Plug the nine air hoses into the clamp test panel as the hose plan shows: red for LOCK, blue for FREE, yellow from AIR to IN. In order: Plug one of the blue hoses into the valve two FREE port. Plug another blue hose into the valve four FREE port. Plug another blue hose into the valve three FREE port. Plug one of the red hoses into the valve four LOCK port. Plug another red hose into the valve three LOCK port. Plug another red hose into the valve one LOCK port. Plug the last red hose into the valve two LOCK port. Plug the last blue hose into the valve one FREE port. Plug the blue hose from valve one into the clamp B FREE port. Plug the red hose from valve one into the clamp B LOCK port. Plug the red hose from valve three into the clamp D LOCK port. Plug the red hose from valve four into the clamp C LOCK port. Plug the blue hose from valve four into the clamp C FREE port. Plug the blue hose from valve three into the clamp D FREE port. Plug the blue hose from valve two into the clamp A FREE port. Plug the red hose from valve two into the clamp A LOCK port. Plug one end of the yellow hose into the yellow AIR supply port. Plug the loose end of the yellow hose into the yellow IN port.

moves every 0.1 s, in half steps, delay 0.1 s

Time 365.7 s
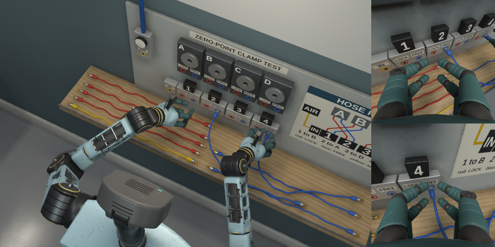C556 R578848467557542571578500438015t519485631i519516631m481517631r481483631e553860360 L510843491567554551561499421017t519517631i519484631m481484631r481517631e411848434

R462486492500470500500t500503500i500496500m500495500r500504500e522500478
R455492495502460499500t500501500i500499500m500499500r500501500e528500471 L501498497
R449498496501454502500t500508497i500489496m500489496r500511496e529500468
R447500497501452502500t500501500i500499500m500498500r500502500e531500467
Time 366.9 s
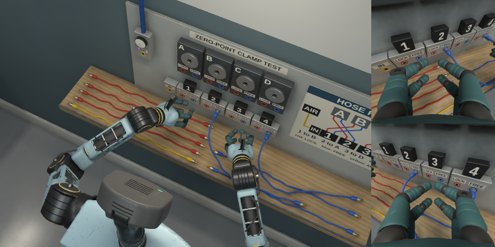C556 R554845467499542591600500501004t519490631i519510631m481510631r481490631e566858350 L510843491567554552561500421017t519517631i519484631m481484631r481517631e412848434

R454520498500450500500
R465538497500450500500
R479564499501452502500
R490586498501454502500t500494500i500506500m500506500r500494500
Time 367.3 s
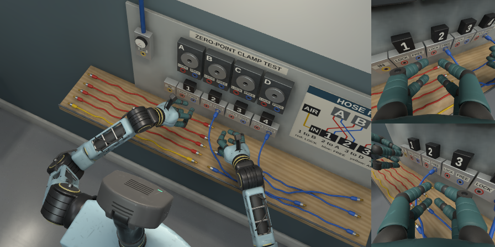C556 R545848467475542587596500528004t519490631i519510631m481510631r481490631e571854349 L510843491567554552561500421017t519517631i519484631m481484631r481517631e412848434

R499600498501464502500m500507500r500493500
R502604499501472502500
R504588498i500503500
R501566497500492500500
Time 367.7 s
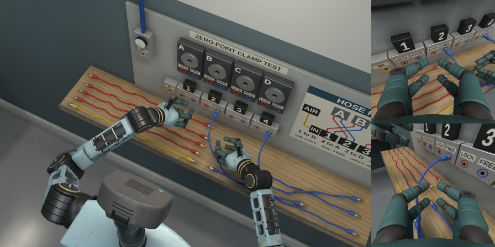C556 R544863466456541580587500549015t519484631i519515631m481515631r481485631e574853347 L510843491567554552561500421017t519517631i519484631m481484631r481517631e412848434

R500538496
hold
R499504498
hold
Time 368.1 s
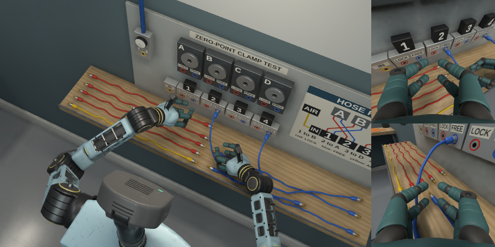C556 R544871466453541578586500552017t519484631i519516631m481517631r481484631e572854347 L510843491567554552561500421017t519517631i519484631m481484631r481517631e412848434

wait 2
R504504503
R510512506
R515522513
R518528513
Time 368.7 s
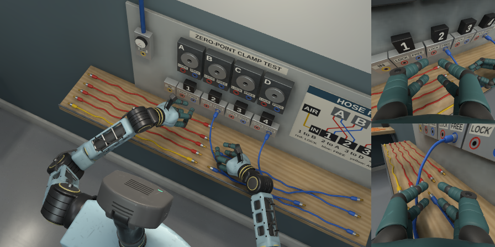C556 R544872467453541578586500552017t519484631i519516631m481517631r481484631e572854347 L510843491567554552561500421017t519517631i519484631m481484631r481517631e412848434

R514530511
R509530504
R503524501
R501520497
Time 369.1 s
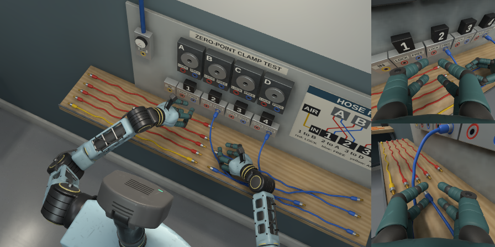C556 R547877469453541578586501552017t519484631i519517631m481517631r481483631e570855349 L510843491567554552561500421017t519517631i519484631m481484631r481517631e412848434

hold
hold
hold
Rt500505500i500495500m500495500r500505500
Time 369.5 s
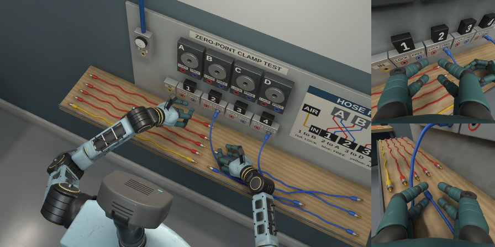C556 R547879469453541578586500552017t519484631i519517631m481517631r481483631e570855349 L510843491567554552561500421017t519517631i519484631m481484631r481517631e412848434

hold
Rt500505500r500505500
Rt500505500i500495500m500493499r500505500
R496504497t500505500i500495500m500493499r500505500
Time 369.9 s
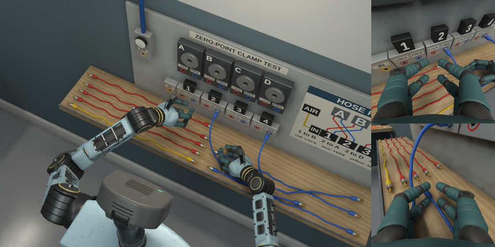C556 R547879469453541578586500551008t519488631i519512631m481515632r481487631e570855349 L510843491567554552561500421017t519517631i519484631m481484631r481517631e412848434

Rt500505500i500495500m500493499r500505500
Rt500505500i500495500m500493499r500506500
Rt500505500i500495500m500493499r500506499
Rt500506500i500495500m500492499r500507499
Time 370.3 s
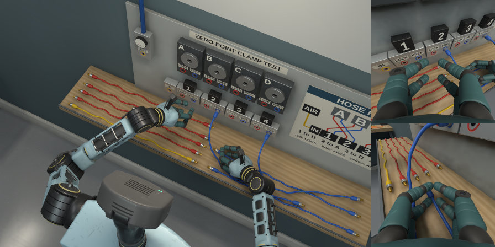C556 R547879469453541578586500551000t519494631i519508631m481513632r481491632e570855349 L510843491567554552561500421017t519517631i519484631m481484631r481517631e412848434

Ri500493500m500492499r500508499
Rt500505499i500492499m500491499
Ri500494498m500494498r500505498
Rt500513494i500482491m500481491r500518491
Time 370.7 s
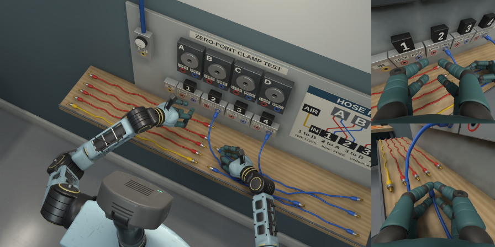C556 R547879469453541578586500551000t519495633i519508634m481512633r481492633e570855349 L510843491567554552561500421017t519517631i519484631m481484631r481517631e412848434

Rt500524485i500466477m500465478r500534477
Rt500533475i500455459m500454461r500546460
R497504499t500534473i500453455m500452457r500548456
R497500499r500547456
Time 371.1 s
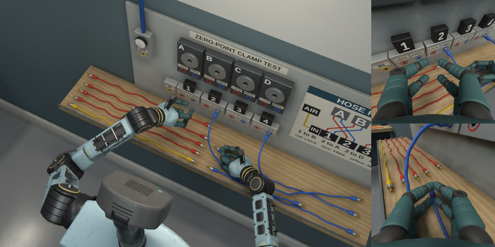C556 R547879469453541578586500552000t519497632i519507633m481511633r481493633e570855349 L510843491567554552561500421017t519517631i519484631m481484631r481517631e412848434

R496492497
R496474493500504500500t500532475
R495454489500510500500e519490484
R496428487500520500500
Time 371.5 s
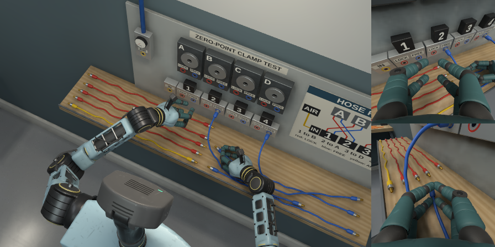C556 R547878469453541578586501551000t519498631i519507633m481511633r481493633e570855349 L510843491567554552561500421017t519517631i519484631m481484631r481517631e412848434

R496416487500528500500
R496420488500536500500
R496432493502542499500
R497450499503546501500
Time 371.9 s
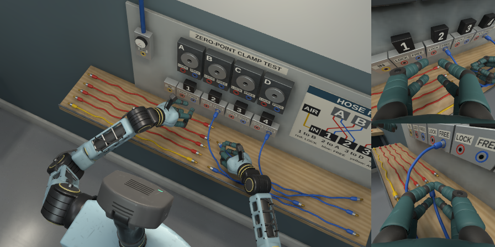C556 R547867467464542584592500539000t519498631i519507633m481511633r481493633e573854345 L510843491567554552561500421017t519517631i519484631m481484631r481517631e412848434

R498462501503548501500
R499472503501550502500
R499476503500550500500
R500476504500550500500
